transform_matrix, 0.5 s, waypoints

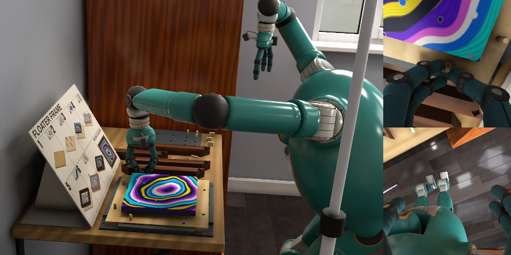R 281 -177 283, 0 0 -100, -17 -99 0, 113, tips 0 -65 145, 12 64 147, -12 65 146. L 574 267 42, -9 2 -100, 91 40 -8, 1, tips 0 10 145, 12 -10 147, -12 -7 146. Base. Camera 123 1587 736, 21 -91 -36, -97 -24 5
right matrix: 0.985 -0.170 0.002 0.281 -0.170 -0.985 -0.002 -0.177 0.002 0.002 -1.000 0.283; gripper: 0.113; thumb: 0.000 -0.065 0.145; index: 0.012 0.064 0.147; middle: -0.012 0.065 0.146
left matrix: -0.400 0.912 -0.092 0.574 0.915 0.403 0.018 0.267 0.053 -0.077 -0.996 0.042; gripper: 0.001; thumb: 0.000 0.010 0.145; index: 0.012 -0.010 0.147; middle: -0.012 -0.007 0.146
base: 0.000 0.000 0.000

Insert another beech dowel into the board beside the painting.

right matrix: 0.985 -0.170 -0.002 0.281 -0.170 -0.985 -0.003 -0.177 -0.001 0.003 -1.000 0.282; gripper: 0.112
left matrix: -0.400 0.912 -0.092 0.573 0.915 0.403 0.018 0.267 0.053 -0.077 -0.996 0.043; gripper: 0.014; thumb: 0.000 0.016 0.145; index: 0.012 -0.015 0.147; middle: -0.012 -0.014 0.146
base: 0.000 -0.001 0.000
